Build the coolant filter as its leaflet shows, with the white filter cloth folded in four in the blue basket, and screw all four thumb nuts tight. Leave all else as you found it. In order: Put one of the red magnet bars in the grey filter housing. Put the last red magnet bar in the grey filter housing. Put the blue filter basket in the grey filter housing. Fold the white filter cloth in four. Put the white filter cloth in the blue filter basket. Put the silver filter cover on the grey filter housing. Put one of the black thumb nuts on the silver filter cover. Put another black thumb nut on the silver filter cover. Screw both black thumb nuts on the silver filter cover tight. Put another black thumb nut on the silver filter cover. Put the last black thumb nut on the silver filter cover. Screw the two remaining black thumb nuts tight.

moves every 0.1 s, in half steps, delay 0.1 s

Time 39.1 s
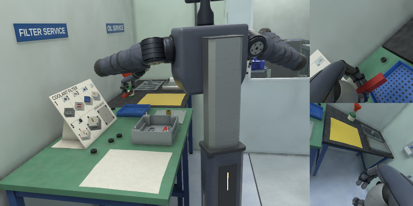C516 R641568668500600500434500575026t515527624i524568626m507567625r490541566l478539560e675554583 L451597651485599506592516464013t516467624i524438625m506438625r490457555l478459551e431545577

L584500440e518514516
L583506436e520508520
L579512432e519476532
L571516431e524448545
L552514439e520450538
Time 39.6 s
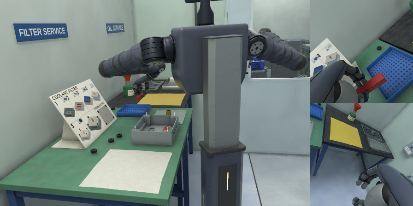C516 R641568668500600500434500575026t515527624i524568626m507567625r490541566l478539560e675553582 L473598635485599507592516463013t516467624i524438625m506438625r490457555l478459551e435546582

L535512453e517470526
L517508474e511486513
hold
hold
L500498500
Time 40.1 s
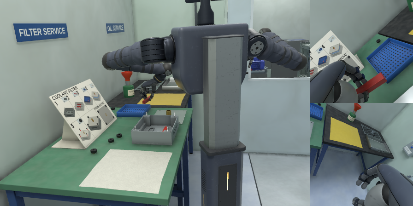C516 R641568668500600500434500575026t515527624i524568626m507567625r490541566l478539560e675553582 L481601625485599506592516464013t516467624i524438625m506438625r490457555l478459551e439538588

hold
B500500504
B500500512
B500500523
B500500532
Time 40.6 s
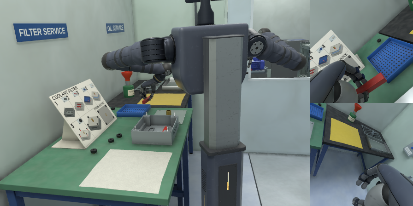C516 R640568669500600500433500574026t515527624i524568626m507567625r490541566l478539560e675553584 L480601624485599506592516465013t516467624i524438625m506438625r490457555l478459551e438538586

R496498502 B500500540
L498498498 B500500547
R498500500 B500500554
B500500561
L498500498 B500500568
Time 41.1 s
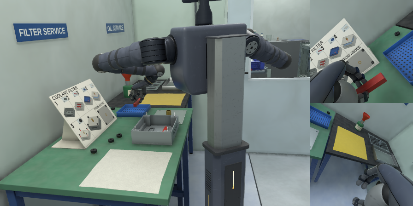C516 R616568681500600500423500563026t515527624i524568626m507567625r490541566l478539560e664553602 L465601612485599503597516479013t516467624i524438625m506438625r490457555l478459551e429538568

B500500573
R496498498 B500500577
B500500580
B500500582
R500500500 B500500584
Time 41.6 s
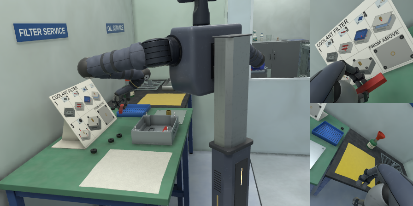C516 R570568692500600500408500540026t515527624i524568626m507567625r490541566l478539560e638554629 L444601585484599499599516506013t516467624i524438625m506438625r490457555l478459551e422538532

B500500584
B500500584
B500500582
B500500580
B501500576
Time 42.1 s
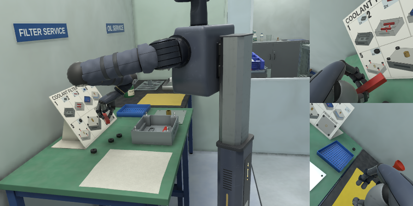C516 R518568689500600500401500510026t515527624i524568626m507567625r490541566l478539560e601554650 L431601549485599495592516536013t516467624i524438625m506438625r490457555l478459551e425539492

B501500572
R502500500 B500500566
B500500560
R504498500 L502496500 B500500552
B500500545
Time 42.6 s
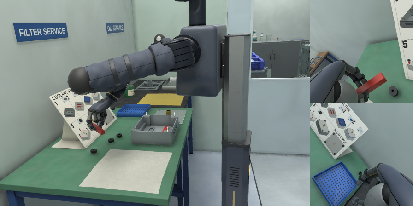C516 R477568674500600500401500485026t515527624i524568626m507567625r490541566l478539560e567554658 L428601516487599491580516558013t516467624i524438625m506438625r490457555l478459551e437539460

B500500537
B500500529
R504500502 L500498502 B500500519
B500500510
R504500502 L502498504 B496500508
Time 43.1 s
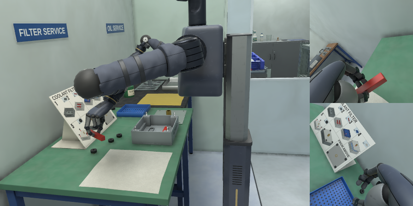C516 R458568664500600500404500472026t515527624i524568626m507567625r490541566l478539560e550553658 L430601500488599489572516568013t516467624i524438625m506438625r490457555l478459551e446538446

B484500518
R502498498 L504498498 B469499534
B455498550
R511490489 B447497559
B445497560
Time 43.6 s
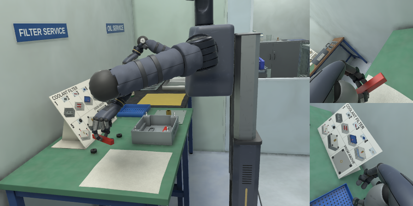C516 R455569652501600500407500463026t515527624i524568626m507567625r490541566l478539560e549553655 L443601487490599488565516574013t516467624i524438625m506438625r490457555l478459551e465539434

L502498500 B451498554
B462498541
B477499525
R491506505 L492502503
R494504503 L492502503
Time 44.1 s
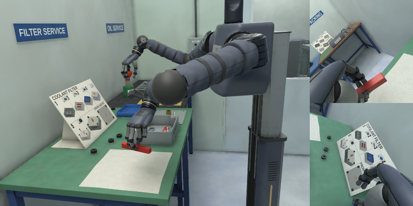C516 R459568629500600500415500447026t515527624i524568626m507567625r490541566l478539560e548553649 L475601465491599487551516585013t516467624i524438625m506438625r490457555l478459551e505539416

hold
hold
hold
hold
hold
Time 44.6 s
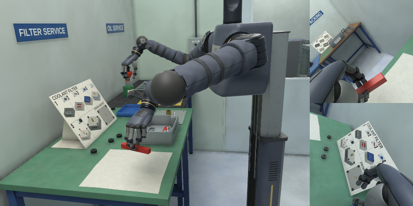C516 R458568630500600500415500448026t515527624i524568626m507567625r490541566l478539560e548553649 L474601465492599487551516584013t516467624i524438625m506438625r490457555l478459551e504539417

hold
hold
hold
L504488519500502500500e486484515
L506480539500506500500e472468535
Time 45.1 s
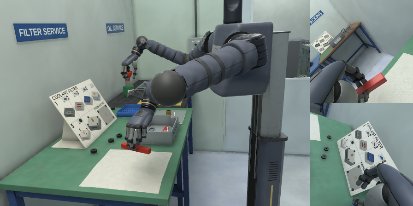C516 R458569630500600500415500447026t515527624i524568626m507567625r490541566l478539560e548553649 L474601465492599487551516585013t516467624i524438625m506438625r490457555l478459551e504539417

L508478563500518500500e463452552
L508482577498530500500e462450562
L509484589498534500500e465468569
L510488598500534498500e470488575
L510492600500532498500e474496580
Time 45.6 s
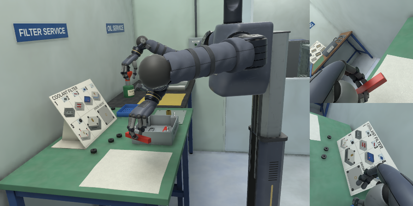C516 R458568630500600500415500447026t515527624i524568626m507567625r490541566l478539560e548553649 L475597482489599488566517573013t516467624i524438625m506438625r490457555l478459551e495529431

L508494601500532500500e478500578
L508498601500530500500e482500579
L510500603500528500500e486500581
L510504602500528500500e492504584
L510508602500528500500e496506580
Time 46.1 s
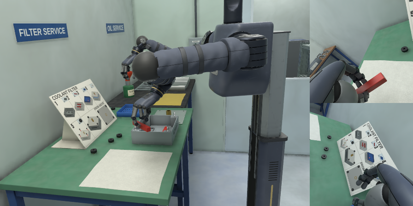C516 R458568630500600500415500447026t515527624i524568626m507567625r490541566l478539560e548553649 L478596509487599490584516552013t516467624i524438625m506438625r490457555l478459551e490529452

L508510599500528500500e501522570
L508514599500528500500e508552561
L510518600500528500500e515574554
L510524598502528500500e521580550
L508530595502530502500e527578549
